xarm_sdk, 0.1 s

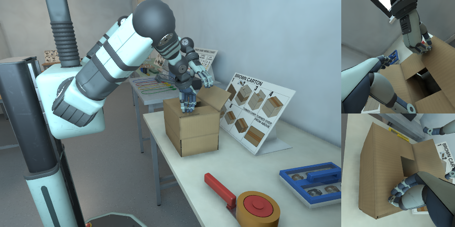R 442 -75 981, -13 -12 -98, 76 63 -18, 4, tips 13 31 105, 17 46 105, 3 48 105, -10 49 102. L 542 16 1046, 0 -4 -100, -17 99 -4, 81, tips 12 31 89, 18 -110 89, 3 -110 91, -11 -112 87. Base. Camera 146 -786 1282, 29 88 -38, 94 -33 -5
right.set_servo_cartesian([442.5, -75.3, 981.5, -169.7, 0.3, 129.7])
right.set_gripper_position(38)
right.move_thumb(12.8, 30.9, 104.5)
right.move_index(17.1, 46.5, 104.7)
right.move_middle(3.3, 47.8, 105.1)
right.move_ring(-10.3, 48.5, 102.4)
left.set_servo_cartesian([541.8, 15.6, 1045.8, -177.5, -0.4, -170.4])
left.set_gripper_position(850)
left.move_thumb(12.3, 31.1, 89.2)
left.move_index(18.1, -109.9, 89.3)
left.move_middle(3.5, -110.0, 91.2)
left.move_ring(-10.7, -111.6, 87.5)
base.move(0.0, 0.0, 0.0)

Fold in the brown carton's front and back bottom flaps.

right.set_servo_cartesian([441.0, -77.3, 976.4, -169.1, 0.3, 129.7])
right.set_gripper_position(67)
right.move_thumb(12.7, 30.4, 105.3)
right.move_index(17.2, 49.6, 105.7)
right.move_middle(3.3, 50.2, 106.5)
right.move_ring(-10.3, 48.4, 102.4)
left.set_servo_cartesian([547.8, 28.0, 1057.6, -176.5, -0.3, -163.2])
left.move_thumb(12.9, 31.6, 89.1)
left.move_middle(3.3, -110.0, 91.4)
left.move_ring(-10.6, -111.5, 87.5)
base.move(-0.2, 0.0, 0.0)
